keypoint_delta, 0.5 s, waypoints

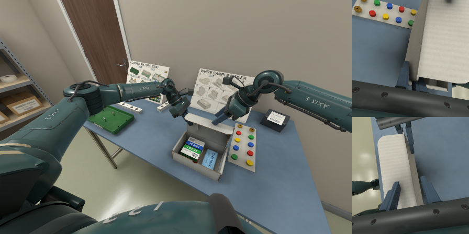R 171 318 369, -45 86 23, 46 1 89, 44. L 76 396 429, 57 77 -30, -48 1 -88, 8. Base. Head 18 40. Camera 557, 0 64 76, 100 0 0

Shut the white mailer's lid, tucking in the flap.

R499522497502502500502502500 L500499502505499505498500492
